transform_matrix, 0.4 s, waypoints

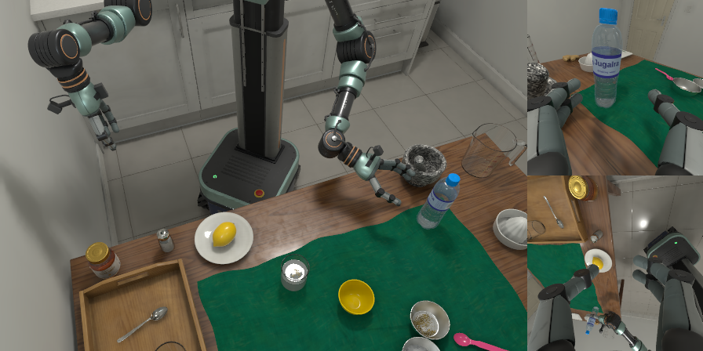R 671 -29 1088, 2 25 -97, -72 -67 -19, 48, tips 0 -32 145, 12 33 146, -12 33 146. L 352 663 880, 11 97 -22, 99 -10 4, 95, tips 0 57 145, 12 -56 147, -12 -56 147. Camera 1119 576 1800, -55 -25 -79, -42 91 1
right matrix: 0.692 -0.721 0.023 0.671 -0.702 -0.666 0.250 -0.029 -0.165 -0.190 -0.968 1.088; gripper: 0.048; thumb: 0.000 -0.032 0.145; index: 0.012 0.033 0.146; middle: -0.012 0.033 0.146
left matrix: -0.019 0.994 0.106 0.352 0.226 -0.099 0.969 0.663 0.974 0.042 -0.223 0.880; gripper: 0.095; thumb: 0.000 0.057 0.145; index: 0.012 -0.056 0.147; middle: -0.012 -0.056 0.147

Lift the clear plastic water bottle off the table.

right matrix: 0.562 -0.827 0.024 0.671 -0.802 -0.538 0.260 -0.020 -0.202 -0.165 -0.965 1.093; gripper: 0.050; thumb: 0.000 -0.034 0.145; index: 0.012 0.032 0.146; middle: -0.012 0.032 0.146
left matrix: -0.001 1.000 0.009 0.350 0.256 -0.008 0.967 0.661 0.967 0.003 -0.256 0.874; gripper: 0.096; thumb: 0.000 0.056 0.145
